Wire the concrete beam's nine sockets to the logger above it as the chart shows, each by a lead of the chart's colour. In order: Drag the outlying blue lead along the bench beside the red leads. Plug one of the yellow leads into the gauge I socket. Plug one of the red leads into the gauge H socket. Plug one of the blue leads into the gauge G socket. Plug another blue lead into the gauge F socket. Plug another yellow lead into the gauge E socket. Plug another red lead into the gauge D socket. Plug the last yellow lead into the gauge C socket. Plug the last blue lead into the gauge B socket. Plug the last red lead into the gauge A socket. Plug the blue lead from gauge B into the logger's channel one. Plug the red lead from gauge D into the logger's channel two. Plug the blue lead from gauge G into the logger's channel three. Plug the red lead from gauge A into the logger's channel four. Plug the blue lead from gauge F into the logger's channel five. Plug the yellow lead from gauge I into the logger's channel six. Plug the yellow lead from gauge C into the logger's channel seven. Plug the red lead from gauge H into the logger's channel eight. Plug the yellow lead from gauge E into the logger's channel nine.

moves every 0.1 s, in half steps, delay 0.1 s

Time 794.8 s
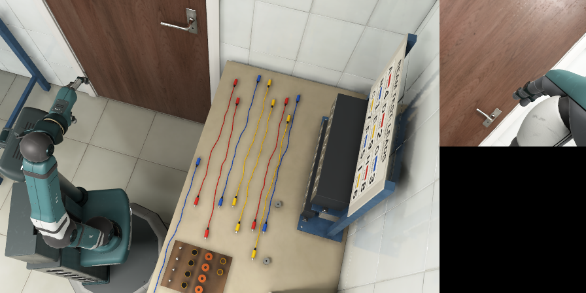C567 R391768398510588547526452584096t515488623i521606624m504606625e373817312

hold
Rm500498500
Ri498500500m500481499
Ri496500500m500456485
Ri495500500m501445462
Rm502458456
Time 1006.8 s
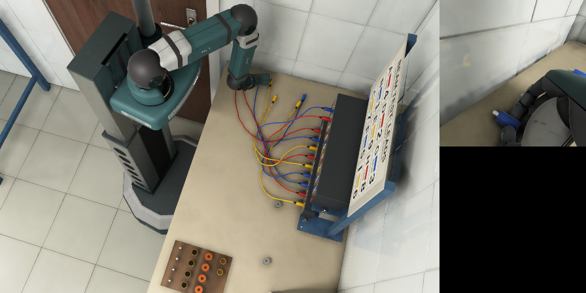C567 R539900496499588547600500502004t518532606i519558608m506544574e513768469

R498502499t502514492i503487491
Rt502515492i503486491m500500497
Rt501512495i502488494m500500497
Rt501507498i502492497m500500497
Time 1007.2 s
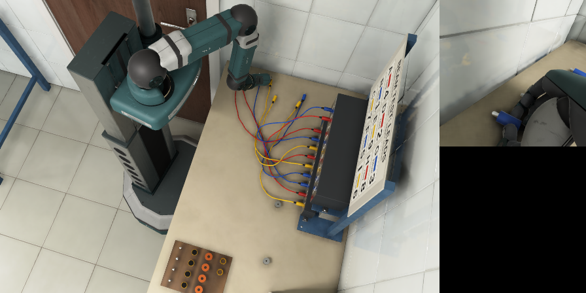C567 R538901496499588547600500502001t518535605i519557607m506544571e513768469

R500498500t500505498i501493497m500500497
R500484500t501507497i501492496m500500497
R501466496499502502500t501506498i501492496m500500497
R503446482501508504500m500500497
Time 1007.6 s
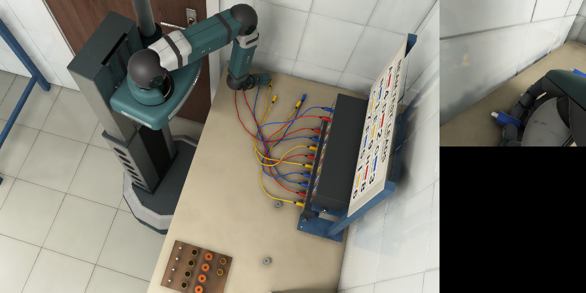C567 R538899496499588547600500502001t518534605i518558608m507544567e513767469

R505434466504516507500m500500497
R510426447509526513500t501507496i501491495m500501498
R513424429512536518500t501509495i502490494m500501498
R513430421513542520500t501510495i502488493
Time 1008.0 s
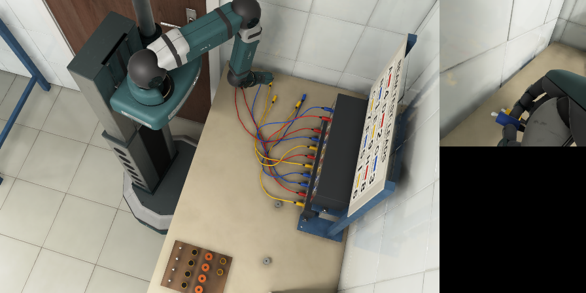C567 R540886489500587550599506490002t518534606i518557608m507544564e514752464

R514436419513544522500t502512494i503487492
R515442421515546521500t502513493i503486491
R515446423515546521500t502515492i503485490
R514450425515546521500
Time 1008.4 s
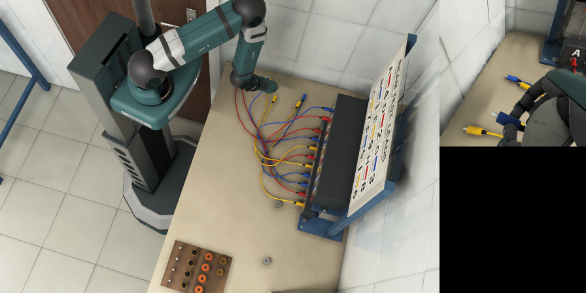C567 R543872473505581558589523461001t518535605i518557608m507545563e516736452

R514452427516546519500
R514454427514546518500
R516454428514546518500
R519454429514548516500
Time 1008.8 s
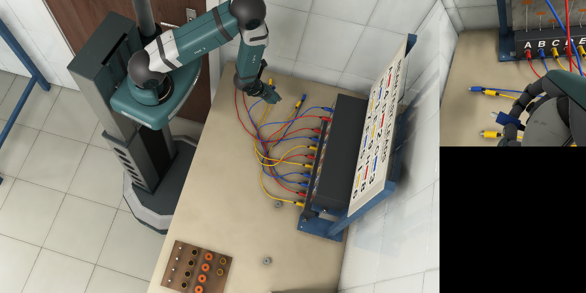C567 R546860456517575564563542435001t518535605i520557608m507545563e512720438

R519454429514548516500
R523454430515548514500
R528454429513548514500
R533456426513548514500
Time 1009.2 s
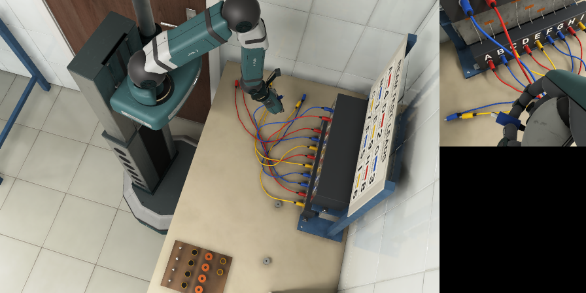C567 R550851443530571564536554424001t518535605i520557608m507545563e508712430

R541456424513548514500
R554458423513548514500
R566466425511546513500
R573482431509540511500
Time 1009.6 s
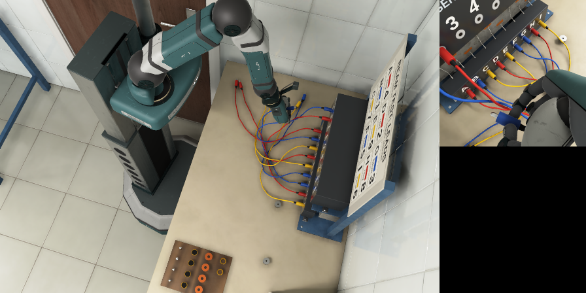C567 R560841428544569557502564423001t518535605i520557608m507545563e502705422

R574498439508532508500
R566512456505520504500
R556522470502510501500
R540522482500504500500
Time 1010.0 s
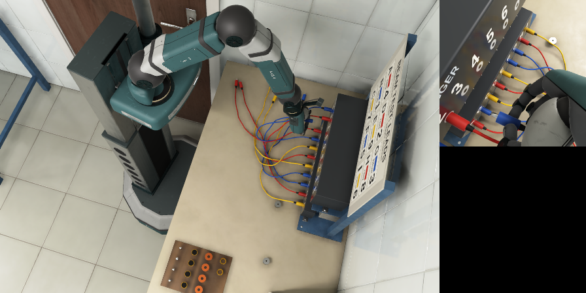C567 R575840416553569550480567429001t518535605i520557608m507545563e506710416

R526518488t503513494
R512510493t503512494i502486491
Rt502508497i501490494
Rt502505498i501492495
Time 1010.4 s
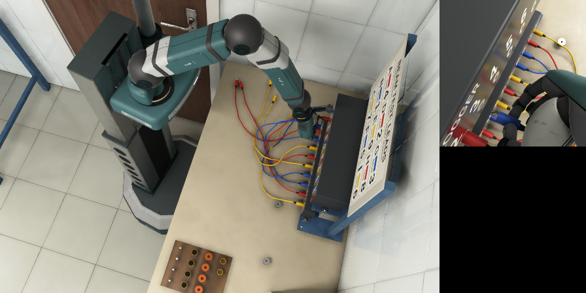C567 R582844413554569549478567429001t518535605i519557608m507545563e510715415

Ri501493496
hold
hold
R505500497498498491500
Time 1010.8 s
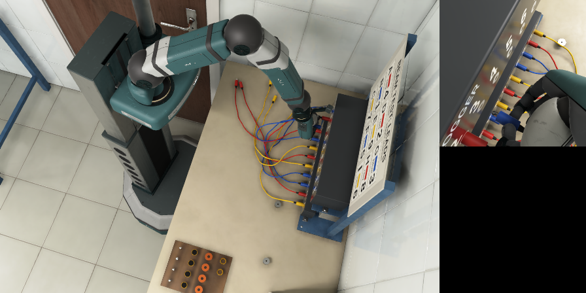C567 R582844413554569549478567429002t519534606i518557608m507545563e510715415

R510500494496494484500
R510500494
R512500495499498496500
R512500495
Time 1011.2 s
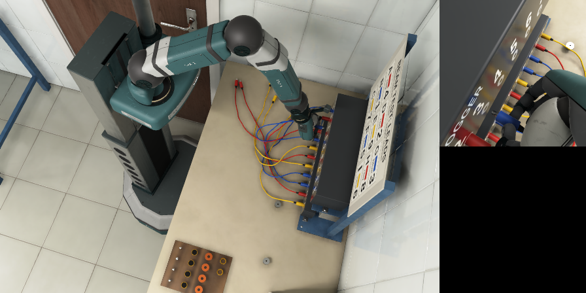C567 R583844412557566549485567428002t519534606i518557608m507545563e510715414

R511500497
R509500496500500500500
R509498496
R511498497t501506498i502491495
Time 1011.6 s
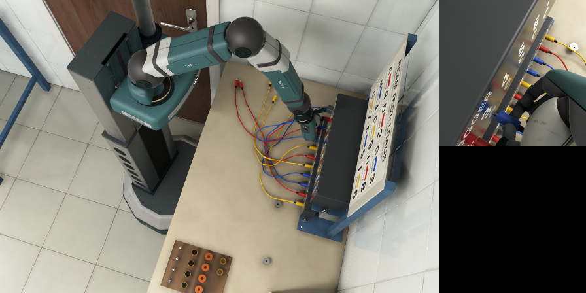C567 R585844411557566549485567427002t519534606i518557608m507545563e511716414

R513500497t501508497i502490494
R513500497t501510496i502488493
Rt502512495i503487492
Rt502513494i503485491
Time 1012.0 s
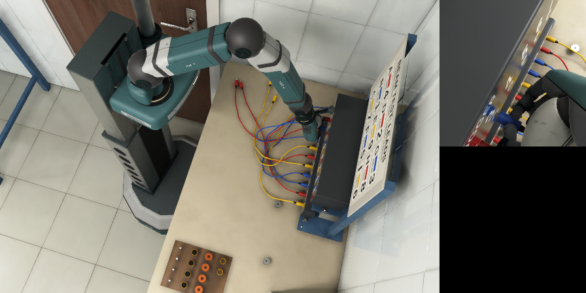C567 R587844411557566549485567427002t518534606i518557608m507545563e511717414

R508498500t503515493i504484489
Rt503514493
R513498499
R515496500
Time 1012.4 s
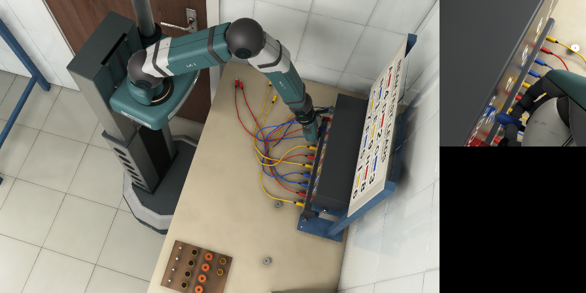C567 R587844411557566549485567427001t517535605i518557608m507545563e511717414

R519496499
R521496498
hold
hold
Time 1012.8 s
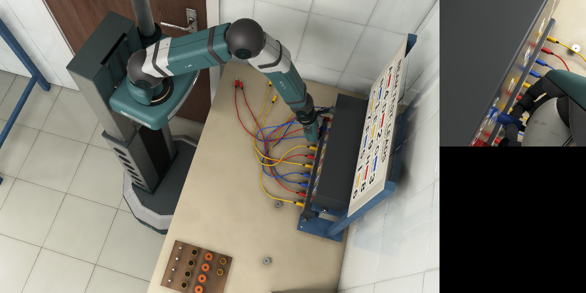C567 R588844411557566549485567427001t517535605i518558608m507545563e512718414

hold
R506498500t503510495i503487492
R500500500t501504499i501495498
R498500499t500499500i500501500
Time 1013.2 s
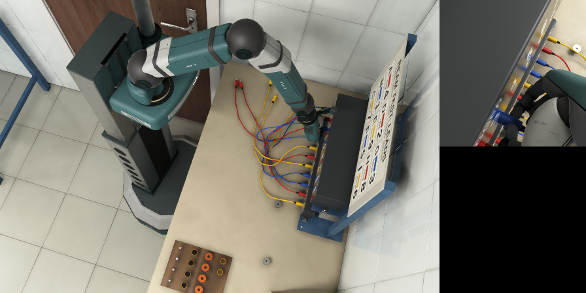C567 R588844411557566549485567427001t517535605i518557608m507545563e512718414

R496498499t499497500i499503500
R485488496500500500500t499495499i499505499
R471476494t499493501i499509499m500499505
R452462510494488498500t500495501i499507500m500499506
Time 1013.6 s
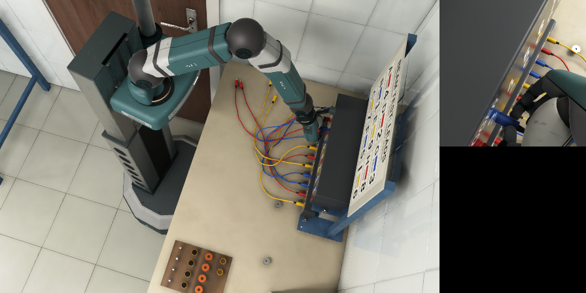C567 R587843410558566549485567427006t517532605i518561608m507545563e511716413

R439454533490472497500i500503500m500500506
R437456557486458498500t501500500m500500506
R441464571484450498500m500500505
R445482574482446497500m500499504
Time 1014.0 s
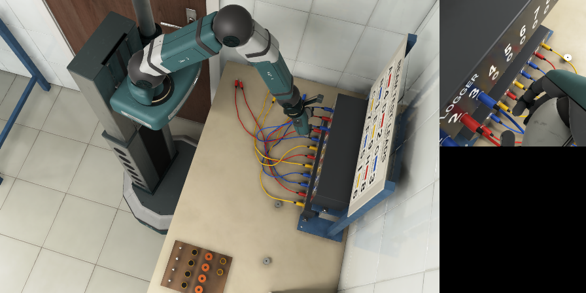C567 R574834416550568554500562422014t517527606i518567608m507544570e502705416

R449498573483446495500
R452512570481446495500m500500501
R454522564481446495500
R455530560481448493500
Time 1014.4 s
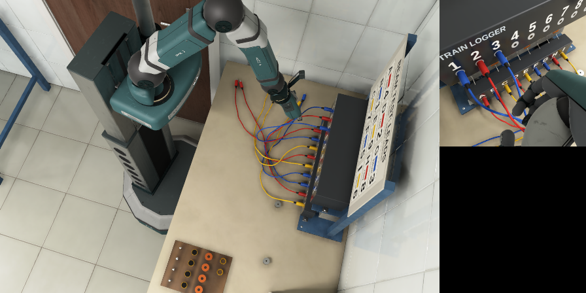C567 R562833431529575560534550421013t517527606i518567607m507543574e498701422

R457534559481448493500
R460536557481448493500
R460538555479448492500
R461538552480448490500
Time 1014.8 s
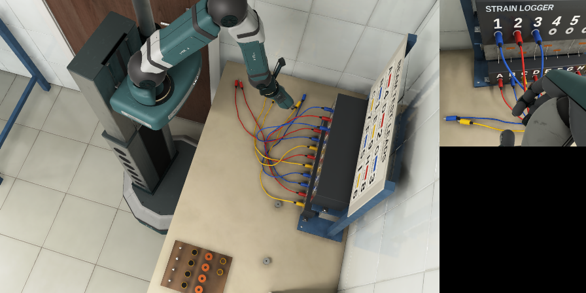C567 R552841442510583556565537434013t517527606i518567607m507544574e500704428

R459540551480448490500
R462540550480448490500
R462542550480448490500
R461544552480448490500
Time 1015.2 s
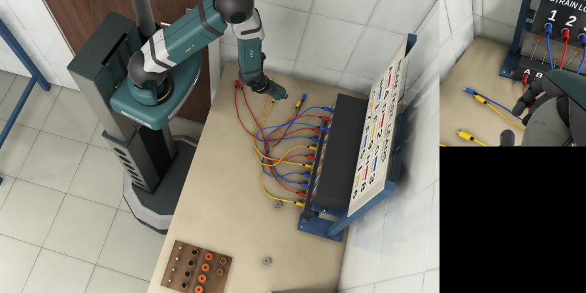C567 R544850452496590543589523460013t517527606i518567607m507544574e505710435

R459544551480450488500
R459544551482450489500
R457544551482448489500
R457546553483448487500
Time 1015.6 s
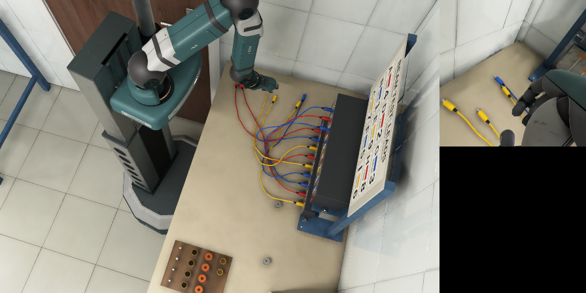C567 R535859462490596526599512494013t517527606i518567607m507544574e509718445

R454548554483448487500
R452550555485450488500
R452550555487452486500
R453548550489456489500
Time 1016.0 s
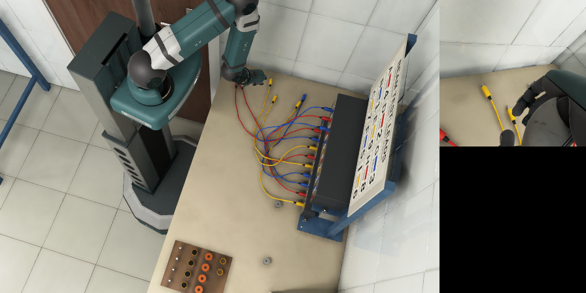C567 R526870472493599509595504531013t517527606i518567607m507544574e510729458

R459542543490464491500
R468530535494474492500
R477520525497482495500
R488512515
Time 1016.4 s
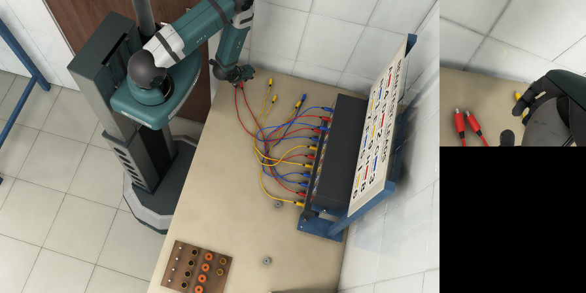C567 R518879480499600501583500556013t517527606i518567607m507544574e508739469

R494504507500498500500
R498500501
hold
hold
hold
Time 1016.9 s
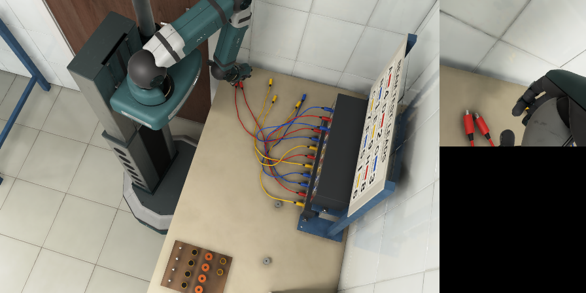C567 R516880482500600500581500559013t517527606i518567607m507544574e507741471

Rt504502501i499503502m500500501
Rt525514503i499518509m499499515
Rt543532496i501551506m497528546
Rt544549482i507562495m497581544
Rt523557469i510554481m499602515
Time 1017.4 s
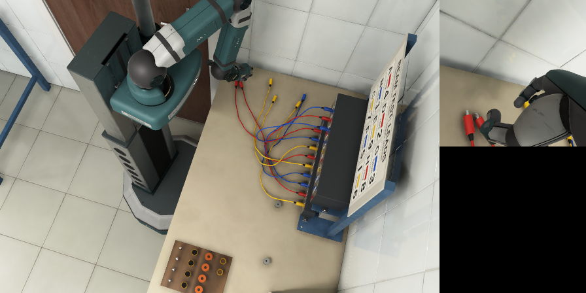C567 R516880482500600500581500559016t551546608i517601618m505553608e507741471

Rt496550468m501578487
Rt487530480i504512490m501534482
Rt489512493i500500501m500507494
Rt497495505i494477519m499479512
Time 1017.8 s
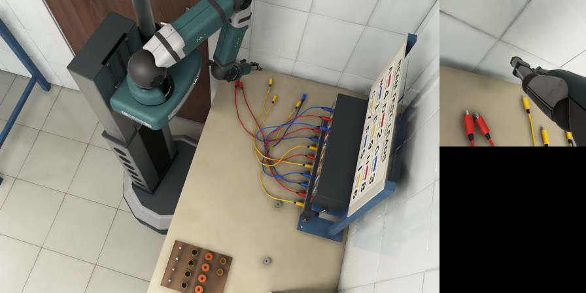C567 R516880482500600500581500559028t560602574i526643598m504647609e507741471

Rt495479513i491445530m499431514
Rt485464513i492420522m501404481
Rt472455503i497434508m503424454
Rt471461497i500461499m502465455
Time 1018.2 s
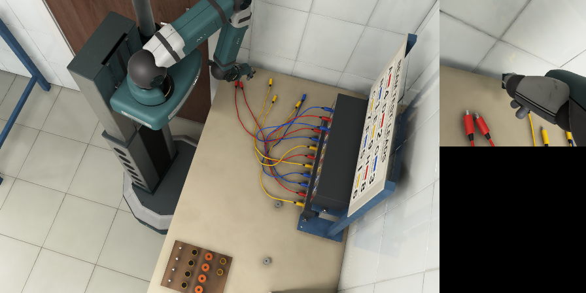C567 R516880482500600500581500559000t547578588i516577629m505561610e507741471

Rt479475494m501493478
Rt491489496i500495499m500499492
Rt496496497i500495499m500500497
R500508500t498497498i500495499
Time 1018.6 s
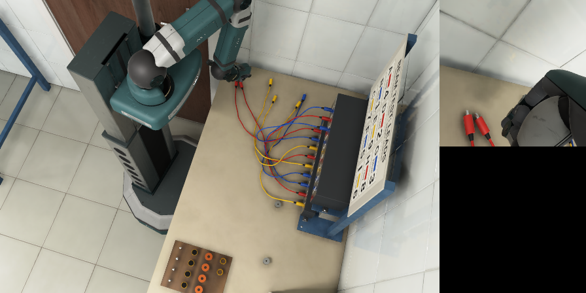C567 R516880482500600500581500559000t523546582i517553626m506544575e507741471

R498522499
R498536499t499499499
R498548499
R498550499500498500500
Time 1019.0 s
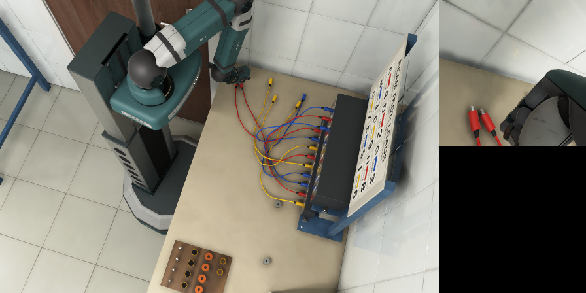C567 R516886482500600500581500559000t521544580i517547624m506544574e508745471

R498544499
R498534499
R501526498
R506516500
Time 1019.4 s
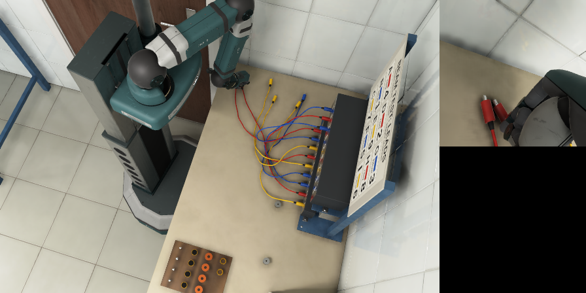C567 R516895482500600500581500559000t521544580i517547624m506544574e509755473

R517506505500502500500
R527500507
R538500512501504498500
R539500510
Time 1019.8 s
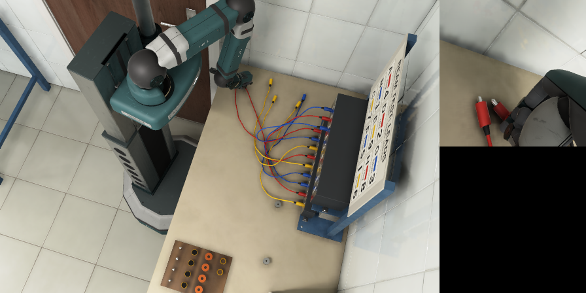C567 R520896483500600500581500558000t521544580i517547624m506544574e510757472

R531498508500504500500
R519492505
R508478502
R500458500
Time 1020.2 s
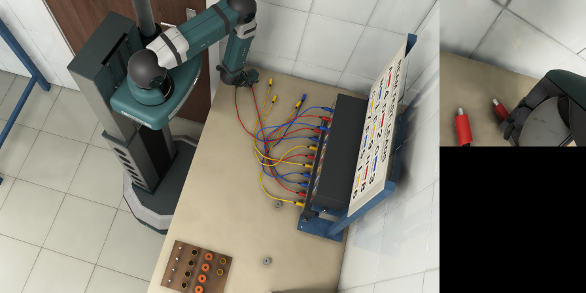C567 R526895485500600500582500557000t521544580i517547624m506544574e511755470

R496442499
R496438499
R496446499
R496464499
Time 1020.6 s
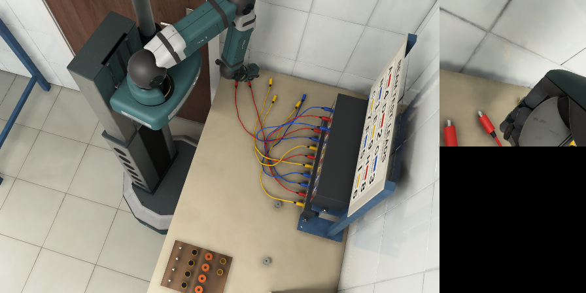C567 R525883485500600500582500557000t521544580i517547624m506544574e509744469

R498484499
hold
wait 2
Rt500500508i499510503
Rt498493528i497527505
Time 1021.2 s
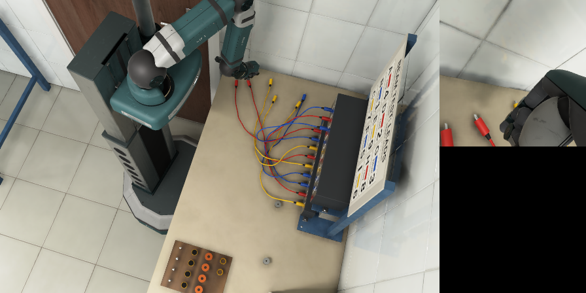C567 R525880485500600500582500557000t521544580i517547624m506544574e508739469

Rt496470542i497546502
Rt494447534i499545498
Rt496452516
Ri501517496
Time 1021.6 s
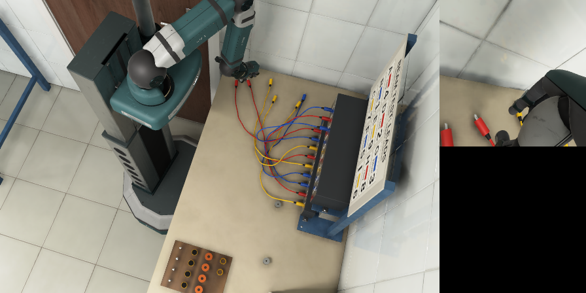C567 R525880485500600500582500557033t517518623i514589628m506544574e508739469

Rt500489498
hold
hold
R493504496506506502500t500511501i500490501
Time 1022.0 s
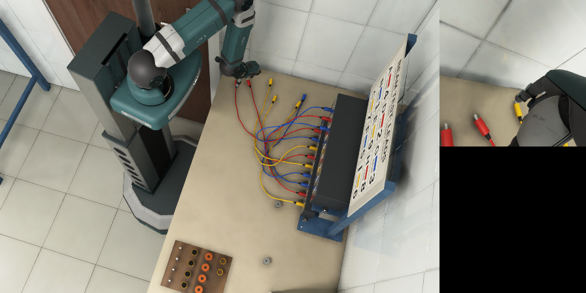C567 R525880485500600500582500557071t515488623i515605624m506544574e508739469

R483510493512514501500t500515501i500489501
R476514489522524504500t500514499i500487500
R472516488527534507500t500510493i500487490
R471518486535540509500t500511486i500486484
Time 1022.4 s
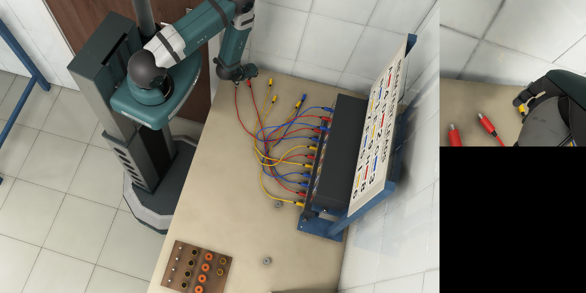C567 R522882484499600509588497548051t515502624i515593625m506544574e509743469

R471520486539542509500t501511484i501489484
R469520485539540509500t501512488i501491491
R469520485539538509500t501512494i501490497
R471520486537534510500i500495500
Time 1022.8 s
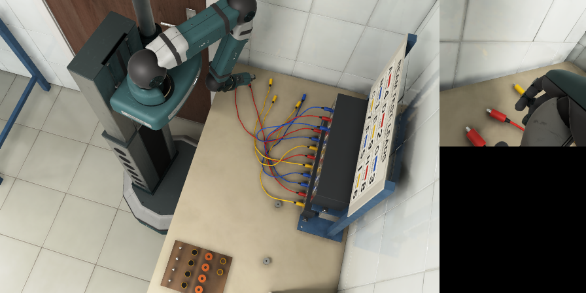C567 R515886482499593535598494518029t517516608i516576608m506544574e511755470

R474518489531528508500t500503500i501495500
R477516492523518506500i501496500
R481512493515512504500t500499500
R491506495508506502500t500502500i500498500
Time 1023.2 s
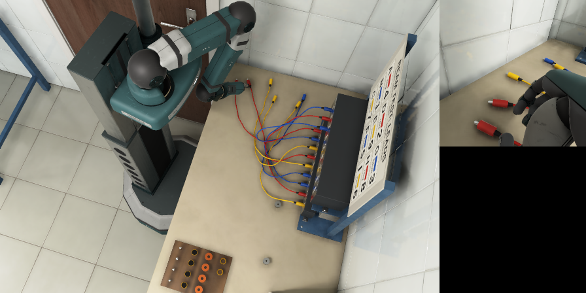C567 R510889481502583556600499497018t517524607i517569608m506544574e511768471

hold
Rt500502499i500497499m500500499
Rt501502500i500499500m500499500
R499502502t500502499i500497499m500500499
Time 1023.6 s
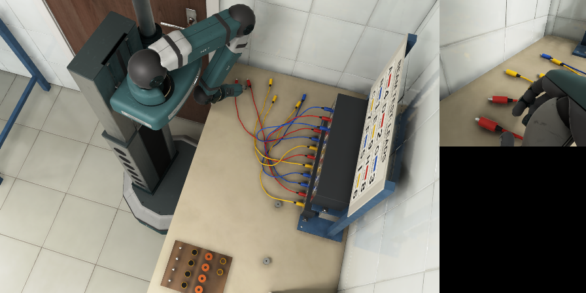C567 R509890480503581559600500494014t517526606i517566607m506544574e511770471

R505506512500498500500t500501500i500499500m500500501
R512512524500496500500i500501500
R515520535500494500500m500500501
R517528538500494500500
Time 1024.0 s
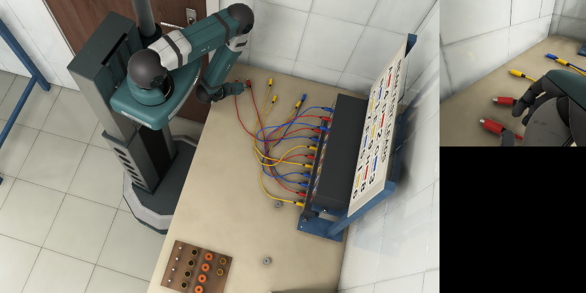C567 R510892484502581559600500496012t517527606i518566607m506543574e510770472

R513532528500496500500
R508534515t500505500i500495500
R503528505500498500500
R499520502t501504500
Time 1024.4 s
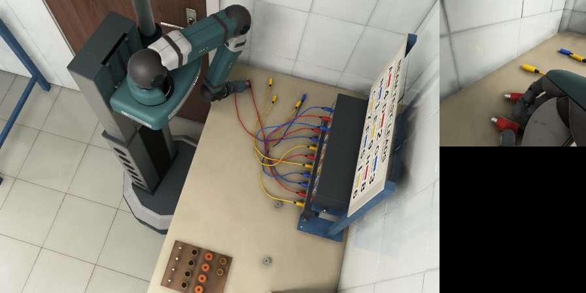C567 R513899489500581559600500499010t517529606i518564608m506543574e508775474

R500510500t501502500i501495500
R501504498i500495500
R501502498t500502500
R501502498500500500500t499498500i500498500
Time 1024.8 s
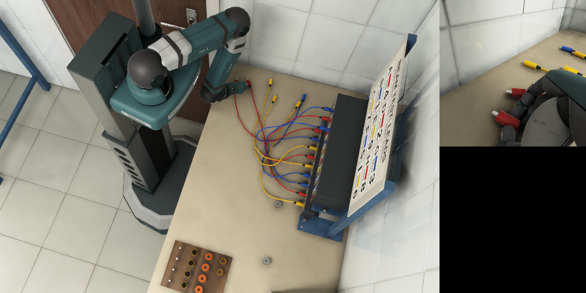C567 R513900489500581559600500500004t518532606i518559608m506543574e508777474

Rt500505498i501495498m500500499
Rt501511494i502490494m500500497
Rt501516492i503486491
Rm500500497
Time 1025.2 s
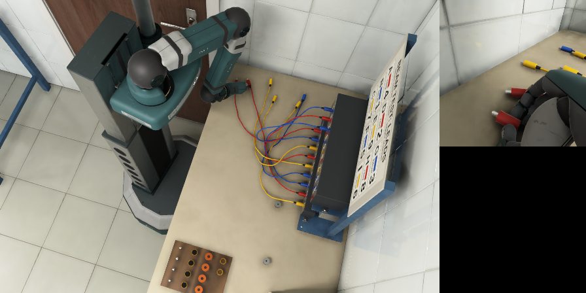C567 R513901489500581559600500500001t518534605i519557607m506543572e508777474

Rt501515493i503485492m500500497
Rm500500497
Rm500500497
R500494500i503485491m500500497
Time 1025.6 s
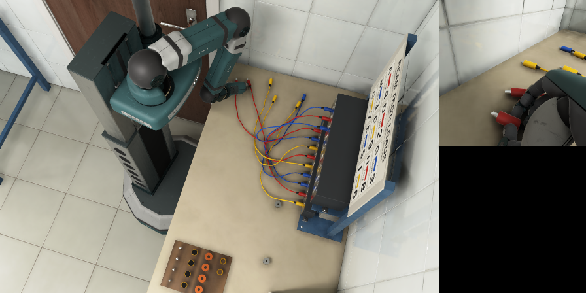C567 R513900489501581559600500499000t518535605i519557607m506543569e508777474

R501480498
R504462493502504501500t502511494i503487492m500500497
R513446476503512505500t502507497i502491495m500500497
R525436461504520509500t501505498i501493497
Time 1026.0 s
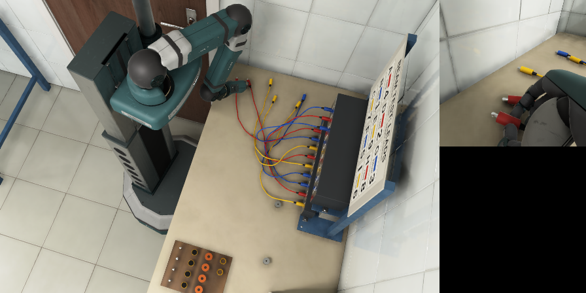C567 R513895488501581559600500497001t518535605i518557607m506544565e509773474

R534432443507530514500t501506497i502492496m500501498
R542432430508538517500t501508496i502491495
R545436425509544519500t501510495i502489493m500501499
R545440425511546520500t501512494i502487492
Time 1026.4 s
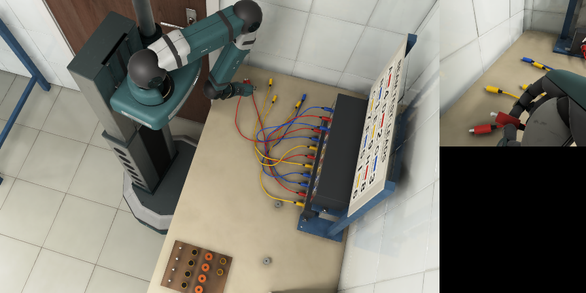C567 R521880475507578562596512474001t518534606i519557608m506544563e515757464

R545444425513546520500t502513493i503486491
R545448427513546520500t502515492i503485490
R542450429514546518500
R542452429514546518500
